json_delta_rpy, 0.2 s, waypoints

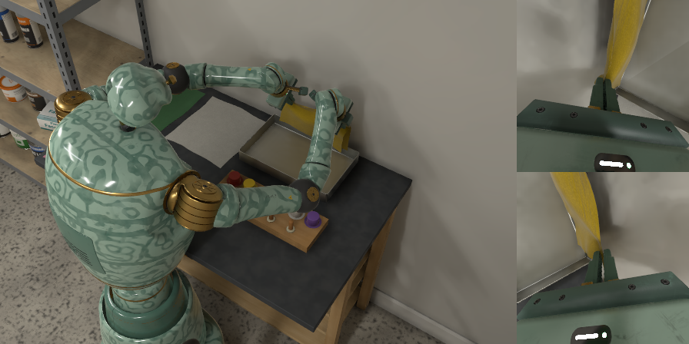R 712 -228 158, 57 7 -82, 82 10 57, 6. L 683 -32 159, 56 6 -82, -82 -10 -57, 2. Base. Camera -454 -910 1413, 49 44 -75, 67 -74 0

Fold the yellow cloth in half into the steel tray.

{"right": {"position": {"x": -5.7, "y": -0.5, "z": -5.8}, "rotation": {"roll": 0.0, "pitch": 0.0, "yaw": 0.5}, "grip": 0.05}, "left": {"position": {"x": -6.4, "y": 0.3, "z": -6.7}, "rotation": {"roll": 0.1, "pitch": 0.0, "yaw": 0.0}, "grip": 0.01}, "base": {"forward": 0.1, "left": 0.0, "turn_left": 0.0}}
